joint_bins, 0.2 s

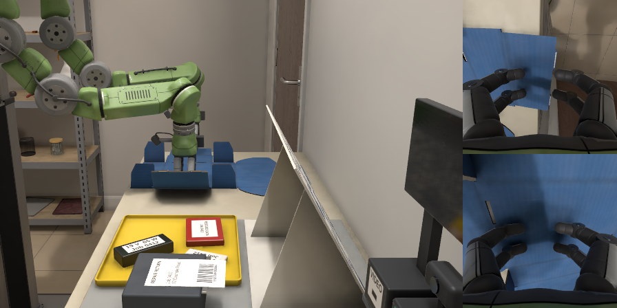R joints -14 -4 32 66 47 -111 -39, 476 -47 6, 0 19 -98, -1 98 19, 42, tips 18 -29 130, 18 29 130, -18 29 130, -18 -29 130. L joints 13 -4 29 71 50 -121 -60, 471 247 6, 0 -15 -99, -1 99 -15, 42, tips 18 28 131, 18 -30 131, -18 -30 131, -18 29 130. Torso joints 778. Base. Camera 574 -1304 456, 2 96 -29, 100 -2 1

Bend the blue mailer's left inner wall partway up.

128 128 128 128 128 128 128 96 128 128 128 128 128 128 128 128 128 128 128 128 126 128 126 127 125 133 126 85 128 128 128 128 128 128 128 128 128 128 129 128 128 128 128 128
